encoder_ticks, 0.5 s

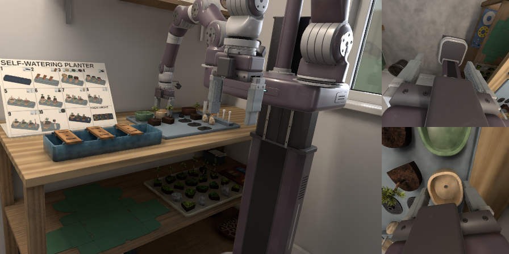R joints 99 55 28 73 0 24 -111, -11 -616 41, 0 0 -100, 21 -98 0, 77. L joints -4 14 20 117 0 30 4, 377 167 251, 0 0 -100, 0 -100 0, 94. Torso joints 842. Base. Camera 839 556 380, -64 -72 -27, -76 64 10
3180,2675,2371,2876,2045,2319,784,77,2007,2204,2272,3379,2048,2385,2088,94,842,0,0,2048

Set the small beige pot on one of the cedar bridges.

3180,2673,2373,2878,2046,2314,782,65,2007,2204,2272,3379,2048,2386,2089,94,842,0,0,2048
